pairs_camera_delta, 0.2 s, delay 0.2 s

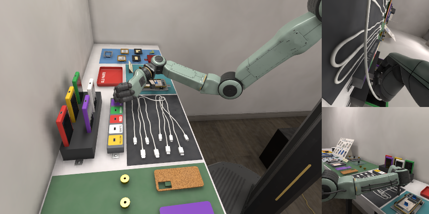R -207 -45 798, -95 31 2, 17 56 -81, 0, tips 20 49 128, 26 60 129, 8 53 76, -13 50 68. Base. Camera 532, 9 -79 -61

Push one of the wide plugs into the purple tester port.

position x=+0 y=+3 z=+3 rotation rx=+0.0 ry=+0.1 rz=-0.1 thumb thumb_x=+7 thumb_y=+27 thumb_z=-19 index index_x=+6 index_y=-25 index_z=-20 middle middle_x=+0 middle_y=+0 middle_z=+0 ring ring_x=+0 ring_y=+2 ring_z=+0 | base forward=+0 left=+0 turn_left=+0.0
